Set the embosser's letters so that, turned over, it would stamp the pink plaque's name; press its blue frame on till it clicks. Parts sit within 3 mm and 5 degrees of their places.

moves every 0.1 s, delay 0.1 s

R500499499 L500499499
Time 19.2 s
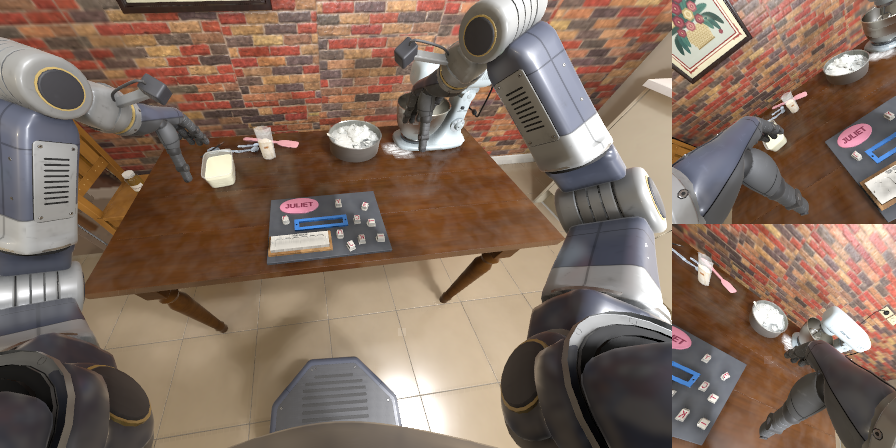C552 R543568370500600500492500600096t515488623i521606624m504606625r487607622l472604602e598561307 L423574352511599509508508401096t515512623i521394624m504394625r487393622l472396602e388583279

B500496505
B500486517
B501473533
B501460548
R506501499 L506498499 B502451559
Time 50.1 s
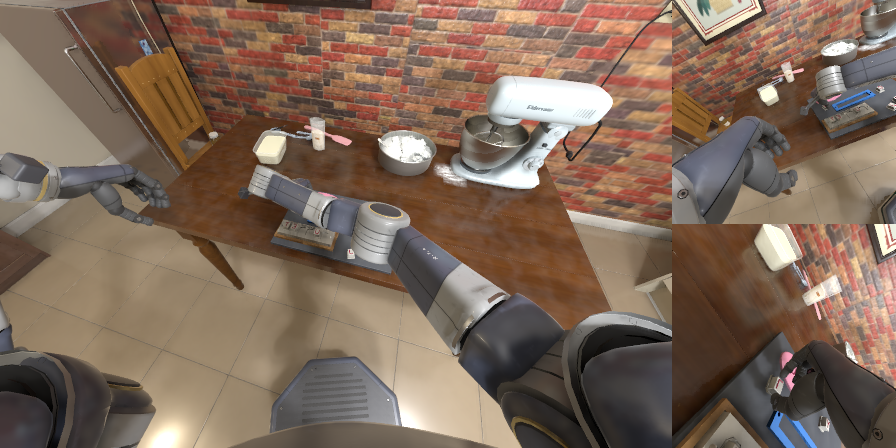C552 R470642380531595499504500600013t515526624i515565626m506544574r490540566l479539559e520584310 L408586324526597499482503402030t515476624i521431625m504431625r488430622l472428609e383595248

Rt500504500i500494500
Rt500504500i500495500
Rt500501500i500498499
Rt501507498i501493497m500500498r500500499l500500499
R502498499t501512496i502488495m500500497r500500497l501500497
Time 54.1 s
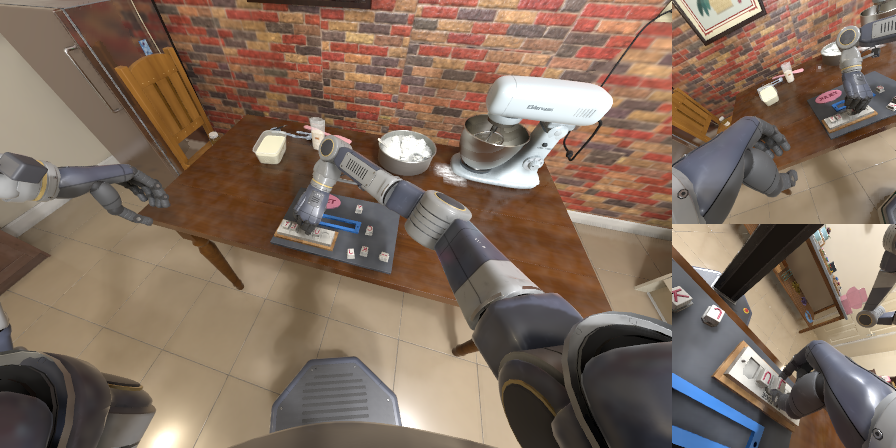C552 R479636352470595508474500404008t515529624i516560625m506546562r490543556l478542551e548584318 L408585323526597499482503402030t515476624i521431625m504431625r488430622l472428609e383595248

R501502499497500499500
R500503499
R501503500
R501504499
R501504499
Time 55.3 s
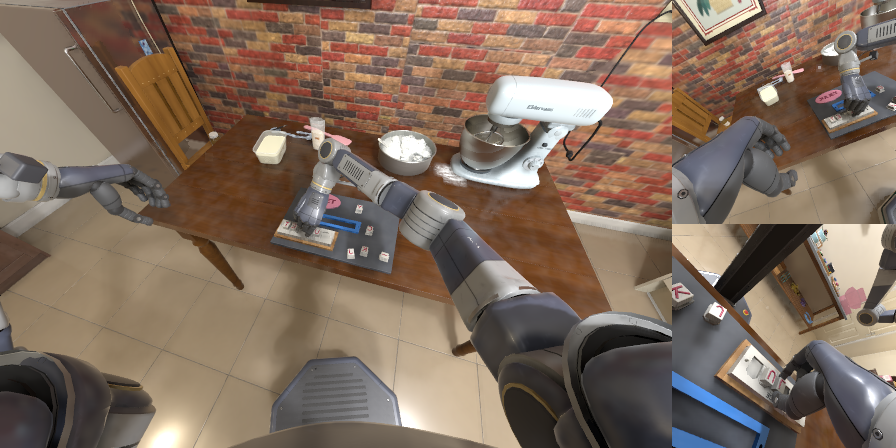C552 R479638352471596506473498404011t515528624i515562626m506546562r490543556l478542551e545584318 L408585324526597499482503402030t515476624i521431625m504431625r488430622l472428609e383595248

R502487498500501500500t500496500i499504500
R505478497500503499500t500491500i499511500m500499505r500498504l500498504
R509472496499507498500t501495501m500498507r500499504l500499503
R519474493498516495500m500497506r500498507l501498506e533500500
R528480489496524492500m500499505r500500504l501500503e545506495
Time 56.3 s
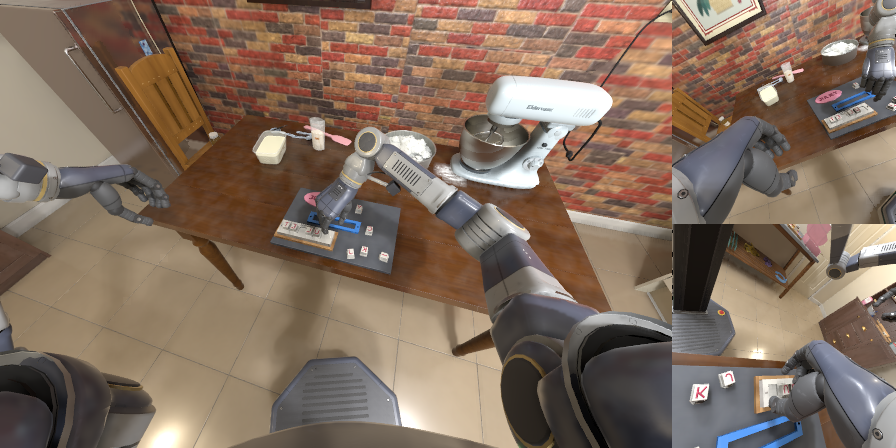C552 R499625345494600505423499437023t516521625i515574626m506543573r490541564l478540558e574588313 L408586324526597499482503402030t515476624i521431625m504431625r488430622l472428609e383595248

R534499489490529495500r500499501e533511478
R535499489490529496500
R534500490490529496500r500500501
R534500489489529498500l501499501
R535501489489529499500
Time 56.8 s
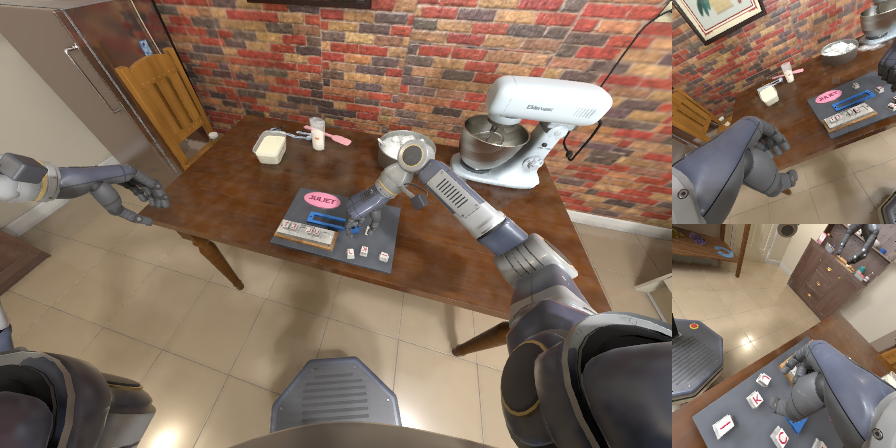C552 R520625339500599485400499492023t515520625i515574626m506543574r490540566l478539559e595597297 L408586324526597499482503402030t515476624i521431625m504431625r488430622l472428609e383595248

R535506490489529500500e523514464
R533512490489527501500e519515463
R525519492492520501500e510516468
R516524495496512501500e502515476
R507521497498506501500
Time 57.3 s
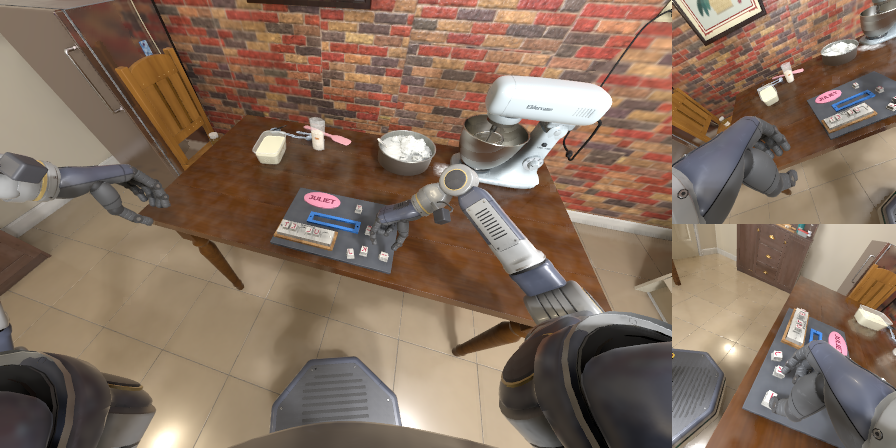C552 R533631335490596472405500533023t515520625i515574626m506543574r490540566l479539560e602604282 L408585324526597499482503402030t515476624i521431625m504431625r488430622l472428609e382595249

R503514498
R501507499
hold
hold
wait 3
R500499500
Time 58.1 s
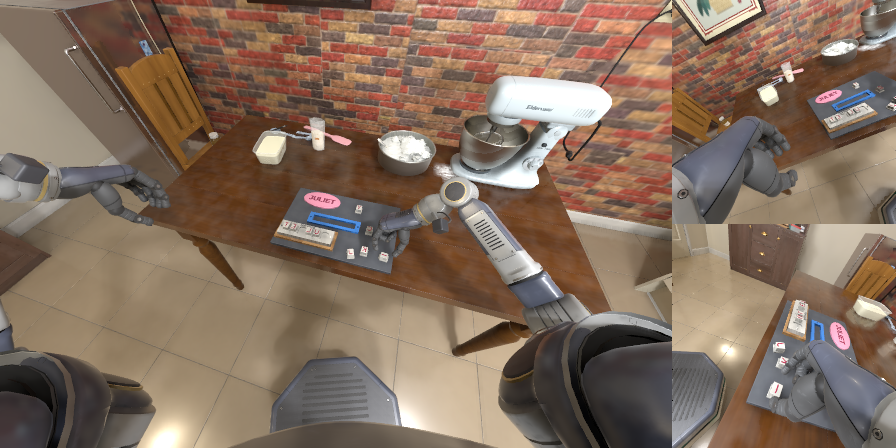C552 R535637334489595471407500536023t515520625i515574626m506543574r490540566l479539560e602607277 L408586324526597499482503402030t515476624i521431625m504431625r488430622l472428609e383595249

hold
hold
hold
R500504499t500507500i500494500
R500508499
R500511498i500493500
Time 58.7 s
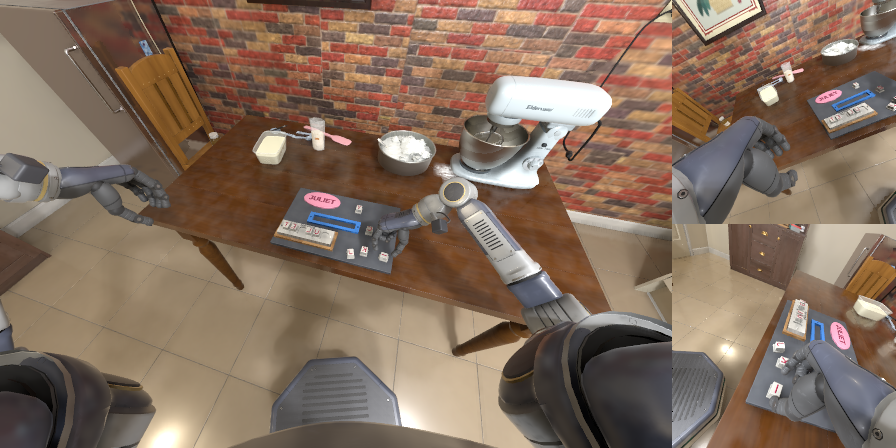C552 R534638335489595471407500536019t515524625i515571626m506543574r490540566l479539560e602608277 L408586324526597499482503402030t515476624i521431625m504431625r488430622l472428609e383595249

R501511498t500506500i500493500
R501509499t500506500i500493500
R501506500i501493500
Rt500501499
Rt500506498i501493498r500500499l500500499
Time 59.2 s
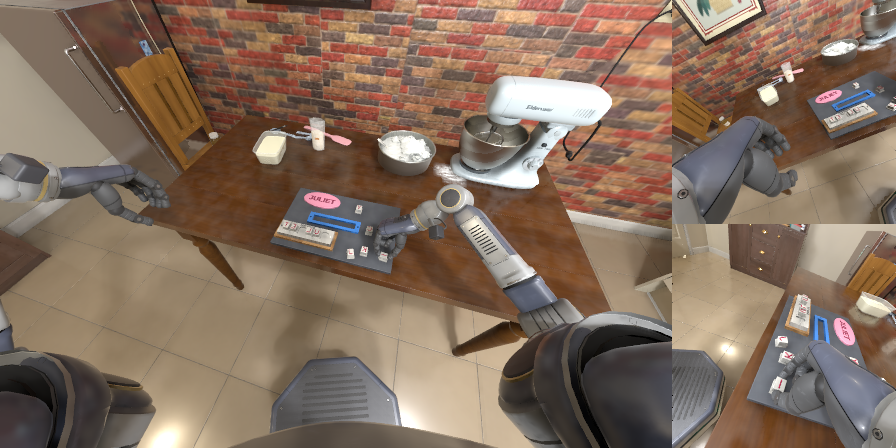C552 R535643334489595471407500536008t515530625i515563626m506543574r490540566l479539560e601610276 L408586324526597499482503402030t515476624i521431625m504431625r488430622l472428609e383595249

Rt501512496i502488496m500500497r500500497l500500498
Rt501517495i502485494l501500497
R500500499i502486495m500500497r500500497
R500499499i502486495m500500497r500500497l501501497
R500493499t502516495m500500497r500500497
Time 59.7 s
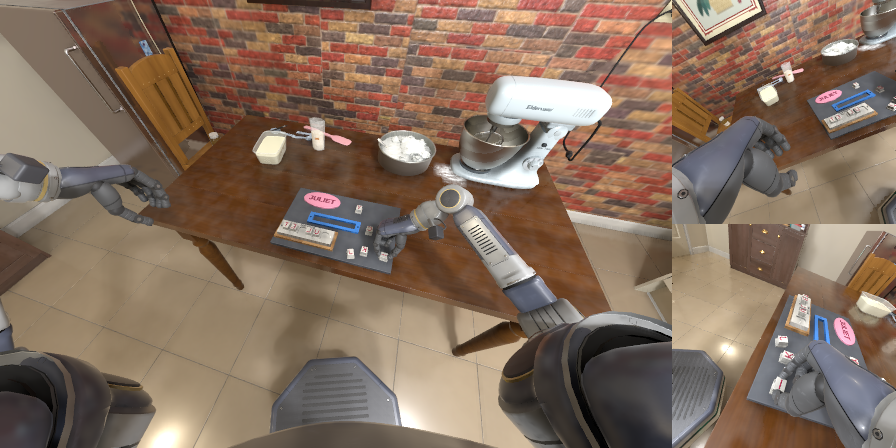C552 R535643334489595471407500536006t515531624i515562625m506543571r490540563l479539557e600610276 L408586324526597499482503402030t515476624i521431625m504431625r488430622l472428609e383595249

R500486499m500500497r500500497l500500498
R498477500500502500500m500500497r500500497l500500498
R493471502500506500500e506489509
R481469505500513500500m500500497r500501497l500501498
R470472509500521500500
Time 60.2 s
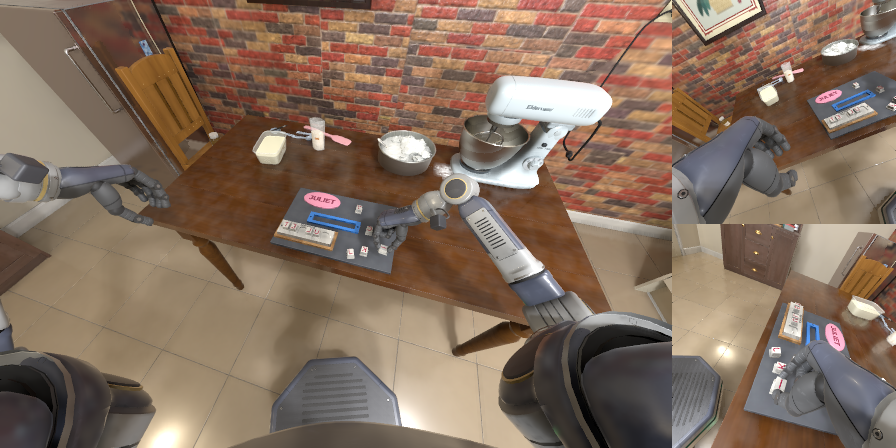C552 R530630336486595472411500545006t515531624i515562625m507544566r491540558l479540553e602606279 L408586324526597499482503402030t515476624i521431625m504431625r488430622l472428609e382595249

R462482512500527500500m500500497l500501498
R458492513500530500500
R456498513500531500500m500501498r499501499l500501499
R456500513500531500500
R456500513501532500500
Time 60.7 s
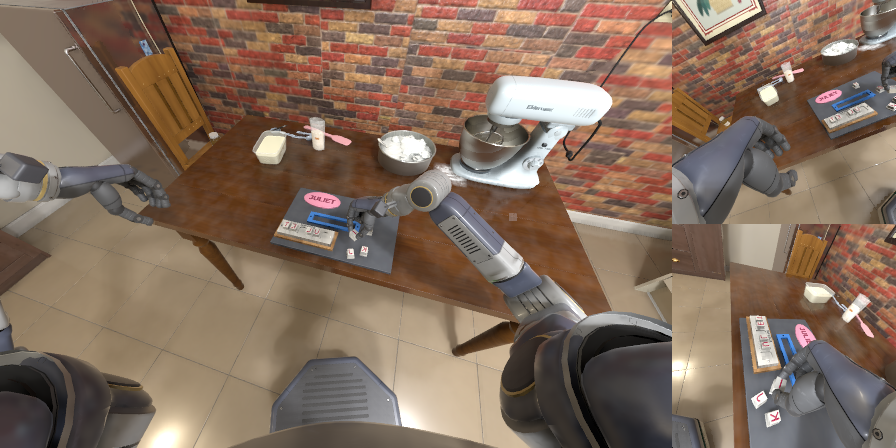C552 R507626343475595483446501584007t515531624i515562625m507544563r490542556l478541551e594607288 L408586324526597499482503402030t515476624i521431625m504431625r488430622l472428609e383595249

R456500513501532501500m500501500r500502499
R455500513501532501500e457499532
R456502513500532500500e450494534
R456505513500532500500e443493530
R458509512500530500500e441493523
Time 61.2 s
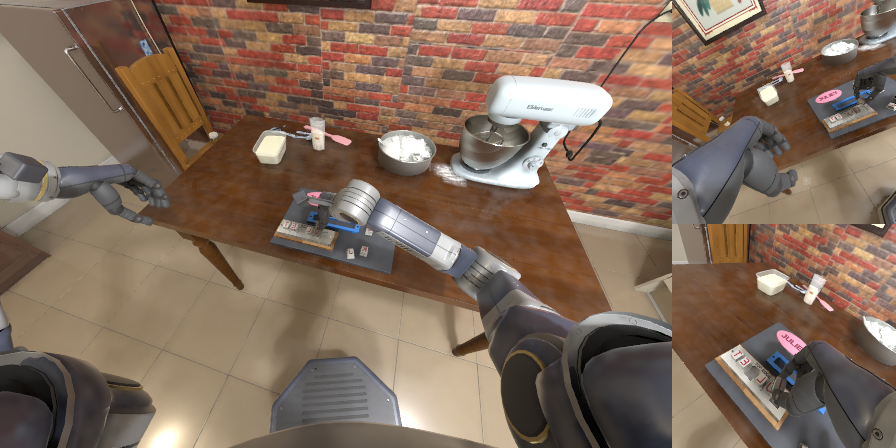C552 R485626350469595498496501600007t515532624i515562625m507545563r490543556l478541551e575607301 L408585324526597499482503402030t515476624i521431625m504431625r488430622l472428609e383595249

R469516509501523500500
R481520505501514500500
R492519502500507500500
R499513500
R501507499
